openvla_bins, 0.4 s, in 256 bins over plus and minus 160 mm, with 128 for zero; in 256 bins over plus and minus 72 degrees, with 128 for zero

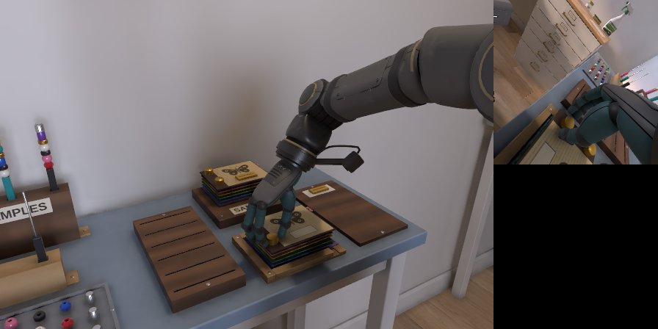R 39 110 590, 2 91 41, -85 23 -48, 25, tips 13 20 105, 20 58 105, 5 58 105. Base. Camera 399, -2 -92 -40

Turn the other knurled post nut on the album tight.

129 129 129 127 73 104 25 128 133 128 128 121 129 128 123 128 128 128 128
